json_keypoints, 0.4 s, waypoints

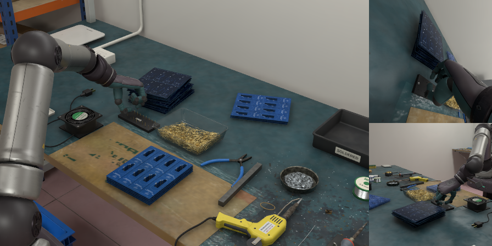R 642 278 19, 1 -35 -94, 99 -14 7, 4, tips 18 33 106, 18 61 108, 7 43 74, -10 40 66, -21 40 59. Base. Camera -263 -746 821, 63 57 -53, 67 -74 -1
{"arm": {"points": [639.8, 320.6, 131.2, 629.7, 280.2, 18.0, 653.5, 276.8, 19.6], "thumb": [17.6, 32.8, 106.1], "index": [18.4, 60.6, 107.6], "middle": [6.5, 43.3, 74.3], "ring": [-9.9, 39.9, 65.9], "little": [-21.1, 39.5, 58.9]}, "base": [0.0, 0.0, 0.000]}

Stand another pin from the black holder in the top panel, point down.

{"arm": {"points": [639.7, 320.8, 129.9, 630.4, 280.3, 16.7, 652.8, 277.2, 18.3], "thumb": [17.6, 35.2, 106.1], "index": [18.4, 58.1, 107.6], "middle": [6.5, 43.3, 74.4], "ring": [-9.9, 39.7, 65.8], "little": [-21.5, 39.5, 58.3]}, "base": [-0.9, 0.0, 0.000]}
